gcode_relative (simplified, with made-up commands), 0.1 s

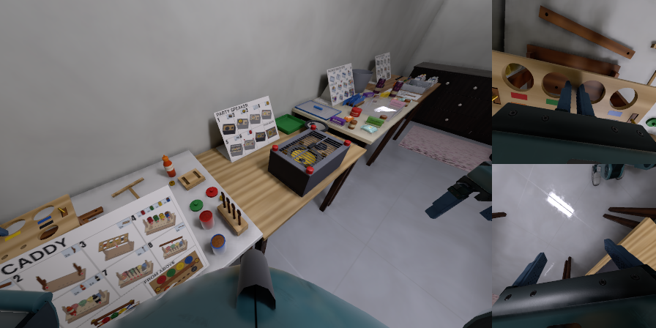R 325 -462 283, 0 0 -100, 0 100 0, 110. L 279 674 172, 0 0 -100, 76 -64 0, 11. Base. Camera 113 4 605, 74 3 -67, 4 -100 0

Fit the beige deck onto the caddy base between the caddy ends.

T2 G91 G1 X0.0 Y0.0 Z-11.0 A0.0 B0.0 C0.0 S0.0
